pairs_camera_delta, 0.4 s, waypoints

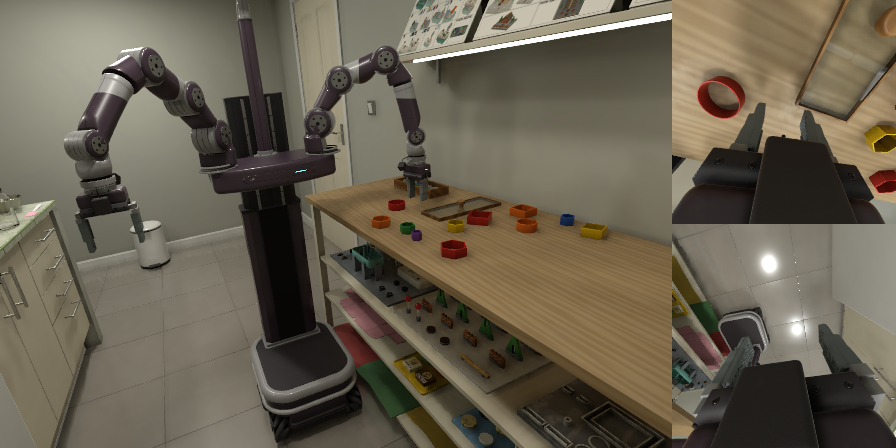R -515 41 898, 10 94 34, -92 21 -32, 94. L 306 -105 1431, 10 93 34, 55 23 -80, 51. Base. Camera 478, -10 -94 -33

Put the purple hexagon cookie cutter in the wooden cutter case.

R: position x=+0 y=+0 z=+0 rotation rx=+0.0 ry=+0.0 rz=-0.1 | L: position x=-33 y=+53 z=-137 rotation rx=-0.9 ry=-4.2 rz=-1.2 | base forward=+0 left=+0 turn_left=+0.0
